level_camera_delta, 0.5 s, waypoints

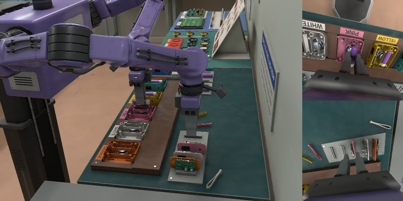R 87 527 859, 0 100 0, -20 0 -98, 21. L -72 543 1114, 0 100 0, 21 0 98, 16. Base. Camera 618, -3 44 90, 100 6 0

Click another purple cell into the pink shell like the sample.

R500500500 L500507499500500500484 B500500500
